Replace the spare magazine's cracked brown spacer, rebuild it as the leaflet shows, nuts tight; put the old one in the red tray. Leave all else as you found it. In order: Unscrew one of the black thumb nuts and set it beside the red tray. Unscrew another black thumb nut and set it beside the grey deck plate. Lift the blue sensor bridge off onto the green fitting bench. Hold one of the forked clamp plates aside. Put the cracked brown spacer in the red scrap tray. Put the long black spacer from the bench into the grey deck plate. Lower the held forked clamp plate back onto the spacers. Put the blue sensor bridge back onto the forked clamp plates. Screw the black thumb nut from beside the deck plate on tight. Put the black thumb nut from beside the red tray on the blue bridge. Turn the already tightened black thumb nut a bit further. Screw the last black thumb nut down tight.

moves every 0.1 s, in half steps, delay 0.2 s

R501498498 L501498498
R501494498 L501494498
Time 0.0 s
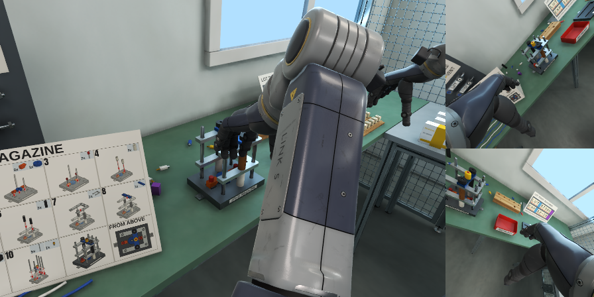C530 R606571431501600500457500590096t515488623i521606624m504606625r487607622l472604602e649574363 L514564350500600500543500410096t515512623i521394624m504394625r487393622l472396602e504560268

R503482499e500482500 L503482499e499482502
R504466498e501466498 L504466498e502466501
R502454497e499456502 L502454497e499456502
R502448497e498454508 L502446497e493452508
R501452498e497456505 L503452499e496456507
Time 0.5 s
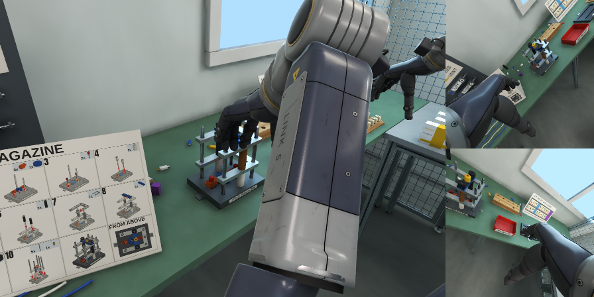C530 R606565431501600500457500590096t515488623i521606624m504606625r487607622l472604602e649570364 L514558350500600500543500410096t515512623i521394624m504394625r487393622l472396602e504556268

R503458499e499458502 L503458499e499458502
R503460499e500460500 L503460499e500460500
R501460498e500460500 L501460498e500460500
R501460498e500460500 L501460498e502462501
R501466498e502462497 L501466498e504464498
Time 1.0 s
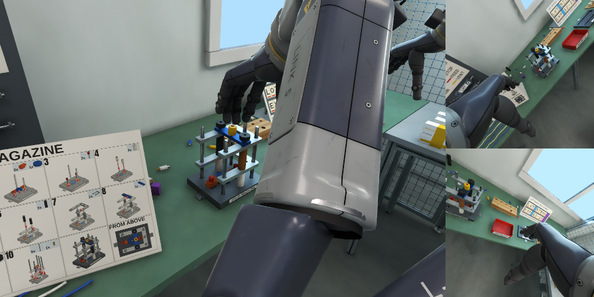C530 R606553431501600500457500590096t515488623i521606624m504606625r487607622l472604602e649558364 L514546350500600500543500410096t515512623i521394624m504394625r487393622l472396602e503544269

R503480499e501474494 L503480499e506476494
hold
L504500498
hold
R501498498
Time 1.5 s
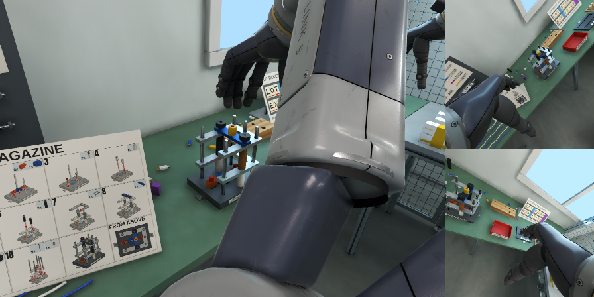C530 R606547431501600500457500590096t515488623i521606624m504606625r487607622l472604602e649550363 L514540350500600500543500410096t515512623i521394624m504394625r487393622l472396602e504536268

hold
B502500501
B506499503
B513497506
B520495509
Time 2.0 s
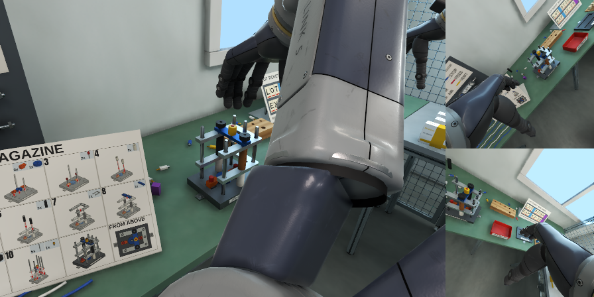C530 R605547431501600500456500590096t515488623i521606624m504606625r487607622l472604602e649550364 L514540350500600500543500410096t515512623i521394624m504394625r487393622l472396602e504536268

B526494512
B531494514
B537493516
B542492519
R502498497 B545491521
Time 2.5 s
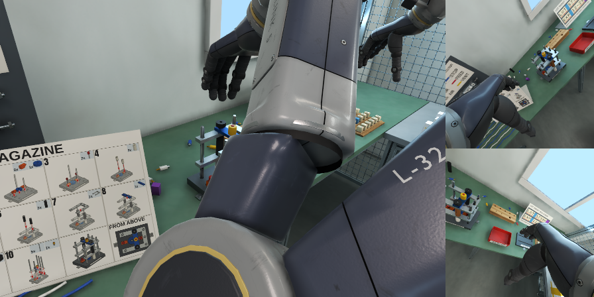C530 R595547444501600500453500588096t515488623i521606624m504606625r487607622l472604602e643550377 L508540360500600500547500412096t515512623i521394624m504394625r487393622l472396602e501536276

B548490522
B551490523
B553490524
B554490525
B555489525
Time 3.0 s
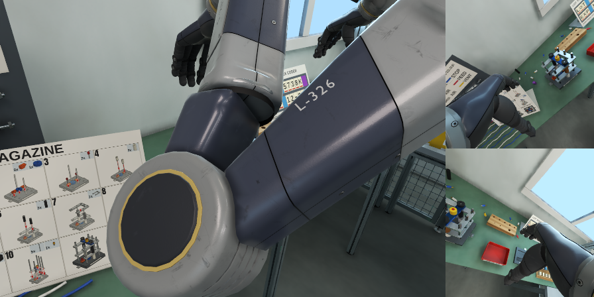C530 R574547468501600500445500584096t515488623i521606624m504606625r487607622l472604602e628550403 L494540376500600500555500416096t515512623i521394624m504394625r487393622l472396602e495536291

B555489525
B553490524
L503498497 B551491523
B548491522
B544491520
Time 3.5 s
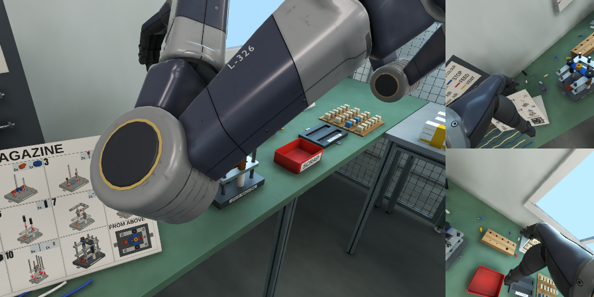C530 R547547492501600500438500578096t515488623i521606624m504606625r487607622l472604602e607550433 L476540393500600500562500422096t515512623i521394624m504394625r487393622l472396602e486536309

B540491518
B536492516
B531494514
B525495512
B518496509
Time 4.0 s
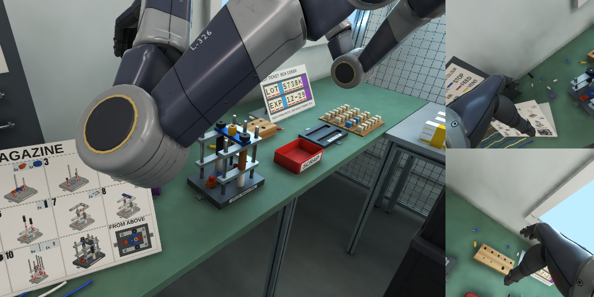C530 R526547509501600500432500573096t515488623i521606624m504606625r487607622l472604602e589550455 L462540405500600500568500426096t515512623i521394624m504394625r487393622l472396602e477536322

B512498506
B506499502
hold
hold
hold
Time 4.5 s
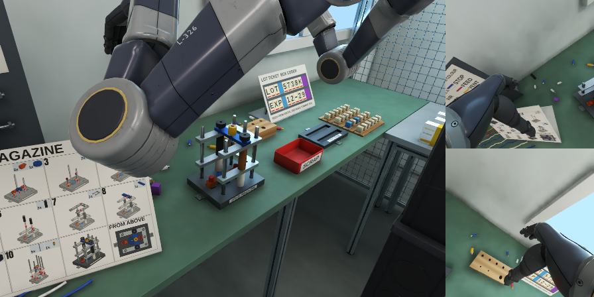C530 R518547514501600500430500572096t515488623i521606624m504606625r487607622l472604602e582550463 L457540408500600500569500428096t515512623i521394624m504394625r487393622l472396602e474536327

hold
hold
hold
hold
hold
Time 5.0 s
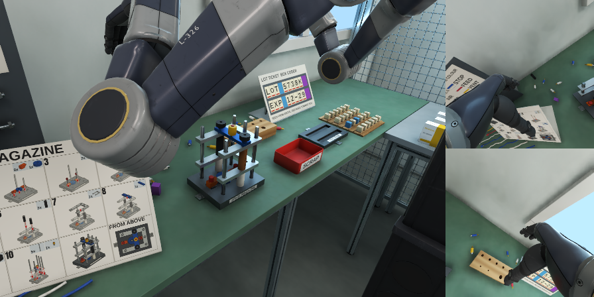C530 R519547514501600500430500572096t515488623i521606624m504606625r487607622l472604602e582550463 L458540408500600500569500428096t515512623i521394624m504394625r487393622l472396602e474536327

hold
hold
hold
Li501500500r500513502l500503502
Li502500500m501500500r500546492l502524507
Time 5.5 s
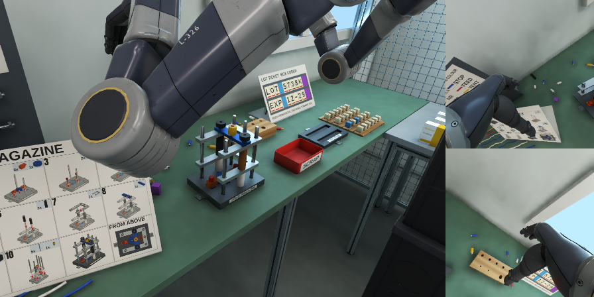C530 R519547514501600500430500572096t515488623i521606624m504606625r487607622l472604602e582550463 L458540408500600500569500428096t515512623i521394624m504394625r487393622l472396602e474536327

Lm502500500r502562468l506556494
Li502500500r503551450l507562465
Lr502523453l505539452
Lr501505474l501511465
Lr500500491l500498486
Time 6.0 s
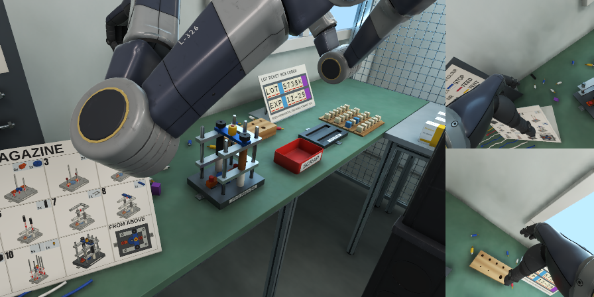C530 R519547514501600500430500572096t515488623i521606624m504606625r487607622l472604602e582550463 L458540408500600500569500428096t515512623i523395624m506394625r490459584l478459586e474536327

Lr500499497l501500496
Ll501500498
Ri501500500r500487501l500497502 Lr500500499l500500498
Ri502500500m501500500r500460494l502476507 Ll500500499
Rm502500500r502439468l506444494
Ri502500500m502500500r503448451l507438465
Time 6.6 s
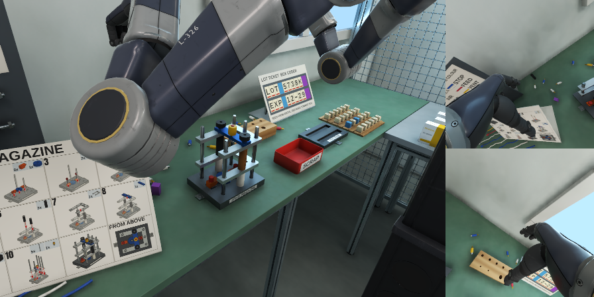C530 R519547514501600500430500572096t515488623i521606624m504606625r487604622l472604602e582550463 L458540408500600500569500428096t515512623i524395624m506394625r490460566l479461561e474536327

Rr502474452l505460454
Rr501494473l502489463
Rl500500487
Rt500501501i500497501m500498500r500500497l500501494
R500504492500504500500t500510501i500487501m500490500
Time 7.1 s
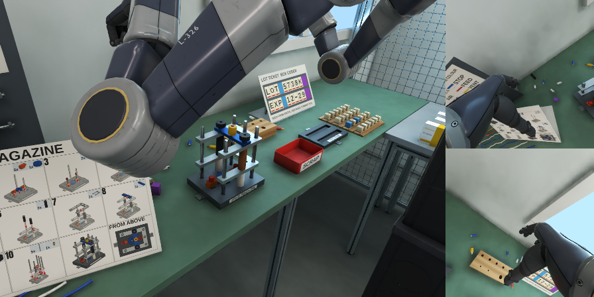C530 R519547514501600500431500572096t515488623i524605624m506606625r490540569l479538565e582550463 L458540408500600500569500428096t515512623i524395624m506394625r490460566l479461560e474536327

R495514480500510500500t500511501i500485501m500488500
R491526466500518500500t500515501i500488500m500488500
R486536451500526500500t500513500i500490499m500488500
R483542440500530500500t500513500i500489500m500488500
R482546435500534500500t500513500i500488500m500488500
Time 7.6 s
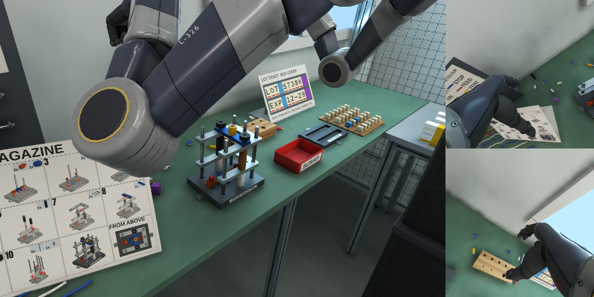C530 R517551510501600500436500577078t515499624i524591626m506595625r490540566l478539560e582552460 L458540408500600500569500428096t515512623i524395624m506394625r490460566l479461560e474536327

R481548437500534500500t500512500i500495500m500488500
R481550437500534500500t500503500i500495500m500495500
R481550437500534500500t500502500i500496500m500495500
R481548437500534500500t500499500i500499500m500499500
R482548435500534500500t501513498i499495499m500493498r500500499l501501499
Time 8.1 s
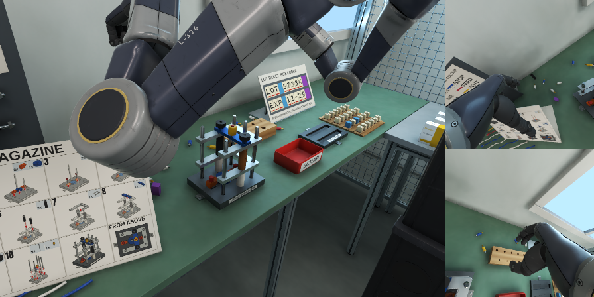C530 R511564492500600500464500593046t515517624i524578625m506577625r490540566l478539559e582558448 L458540408500600500569500428096t515512623i524395624m506394625r490460566l479461560e474536327

R482550435500534500500t500503500i500499500m500498500r501500500l501500500
R482550438500536500500t501513498i499492499m500493499r500500499l501500499
R482548438499536501500t499496501i500501501m500502501r500500501l500500501
R481544439499532501500
R483542442497530500500
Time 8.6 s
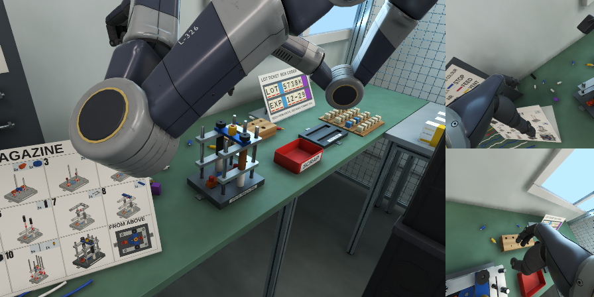C530 R505578475500600501496499600035t516523624i523573625m506573625r490540566l479539559e578559441 L458540408500600500569500428096t515512623i524395624m506394625r490460566l479461560e474536327

R490534456499524499500
R493522468500516500500
R498512483499510501500
hold
hold
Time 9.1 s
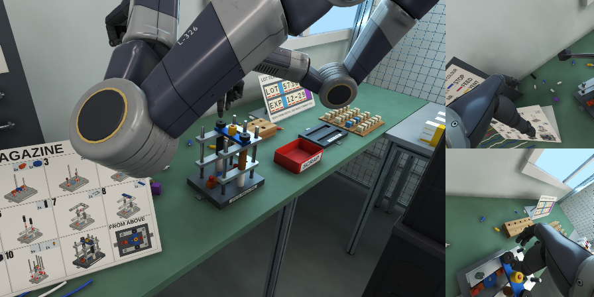C530 R501587462501600501520499598040t515520625i523574626m506575625r490540566l479539560e571557436 L457540408500600500569500428096t515512623i524395624m506394625r490460566l479461560e474536327

hold
hold
hold
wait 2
R506498500
hold
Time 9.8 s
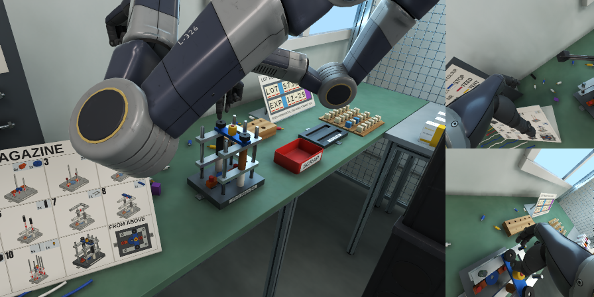C530 R500588460500600500523500597040t515520625i523574626m506575625r490540567l479539560e571557436 L457540408500600500569500428096t515512623i524395624m506394625r490460566l479461560e474536327

hold
R503498500
R503504500t500501500i500499500m500499500 L503500500500502500500t500495501i500509501m500506500
R503520500 L504502499500508500500t500488501i500515501m500512500
R503534500 L507506499500514500500i500514500m500512500
R503538500 L507512499500522500500t500487500i500511500m500512500
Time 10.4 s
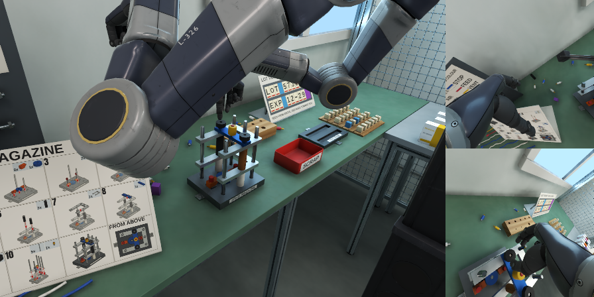C530 R501589461500600500523500597039t515520625i523574626m506574625r490540567l479539560e571557436 L457541408500600500568500427096t515510624i524400625m506397625r490460566l479461560e474536327

R504532499t500505500i500494500m500495500 L507516496500530500500t500487500i500512500m500512500
R504518499t500501500 L509518498501534501500t500486500i500513500m500512500
Rt500501500i500493500m500495500 L509518498501536501500t500487500i500512500m500512500
Ri500495500m500495500 L509518498500536500500t500490500i500505500m500511500
Rt500503500i500498500m500499500 L510520499500536500500t500497500i500503500m500505500e511502485
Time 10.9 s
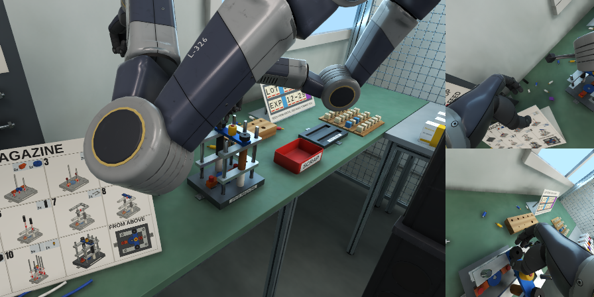C530 R501597460500600500522500597033t515521625i523568626m506569625r490540567l479539560e573558435 L459545408500600500547500412055t515489624i524421625m506417625r490460566l479461560e479540323

Rt501515497i500494498m500495498r500500498l500500498 L510520499500534500500t500498500m500504500
Rt502530491i499488495m500490495r500500497 L507518496500534500500i500502500
Rt504542483i498482492m500483492r500500497l501500497 L510518496500536500500t500490499i499506499m500506499r500500498l500500498
R503498503501488501500t504541483i497483493r500500497l501501497 L510518499500536500500t500499500i500501500m500501500r500499500l501500500
R504498504501446501500t504541483i497481493m499486494r500500497 L510518499500536500500t500500501i500499500
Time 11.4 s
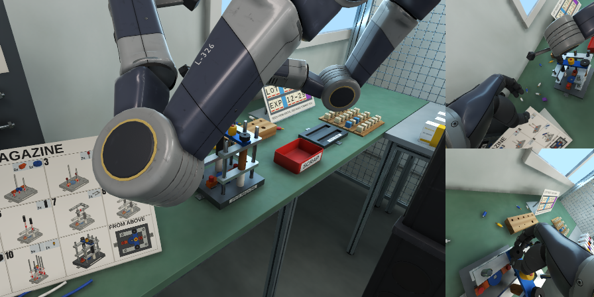C530 R501597460500600499522500597024t515524624i524562624m506562623r490540564l478539558e573558435 L460551407500600500515500401042t515482624i524426625m506425625r490460566l479461560e482541320

R505498506500408500500t504539483r500500497l501501498 L510518499500534500500t500503500r500500501l500500501
R505498506501392501500t504538485i498482494m499487495r500500497l500500498 L511518498500534500500t500501500i500498500
R505498503501392501500t502532488i498486495m500491496l500500498 L510520499500536500500
R505496503501396501500t500525492i498490497m500494498r500501497l500500498 L509518498500534500500e490492501
R504496504501398501500t498516496i498492498m500497499l500501498e551506503 L509518498500532500500e490490501
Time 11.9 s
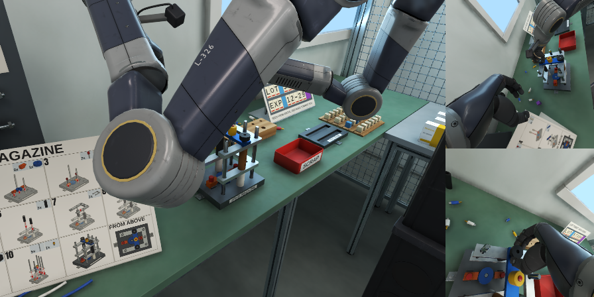C530 R500597460500600499455501589022t517525624i524563625m506562623r490540560l479540554e588563434 L462556406500600500481500402040t515480624i524426625m506426625r490460566l478461560e482541320

R504496504501400504500t497511497i498494498m500498499r500501498l500501498e534498526 L509516498500532500500
R505496503500400503500t496507498i499496498m500499500r500501498l500501498e519492548 L509516498500532500500
R507496505501398501500t496506499i499496499m500499500 L509518498499532501500
R505496506500396503500t497510498i499491498m500496499r499501499e487478579 L510518499499534501500
R504496504500394503500t498520494i498484495m499490496r499501501l500500501 L509518498500534500500
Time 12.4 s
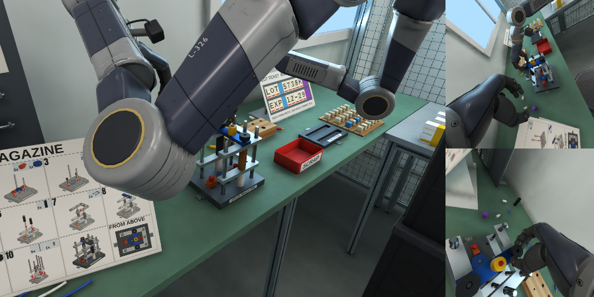C530 R500597460501600500401501514025t517526624i524566625m506565624r490541557l478541551e600564438 L463562405500600500451500413040t515480624i524426625m506426625r490460566l478461560e479539321

R507498505500392500500t500530489i497479493m499485494r500501501 L509518498500534500500
R507498505500390500500t500527490i496480493m499486494r500501500 L509518498500534500500
R505496506499390501500t500524491i496481493r500501499l500500499 L510518499500536500500
R505496506499390501500t500522493i497482494 L511518498500536500500
R505498506500392503500t500519494i498484495m500488495e400420547 L511518498500534500500
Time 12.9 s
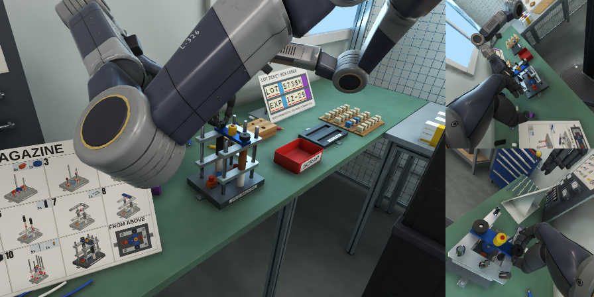C530 R500597460501600500436501423022t516528624i524566626m506565624r490543557l478542552e590554460 L465567405500600500425500434040t515480624i524426625m506426625r490460566l478461560e476537325

R505496506501426501500t500509498i499493498m500494498 L509518498500534500500
R507496507500474500500t501500500i499501500m500501500r500500501l500500501 L509518498500536500500e481486520
R507496507500528500500t501498500i499502500m500501500 L511518498499536501500e481486520
R505498506501578499500t501497500i500502500m500502500 L511518498499534501500e485488522
R507498505500602500500t500496500i500503500m500502500 L510518499500534500500e481482520
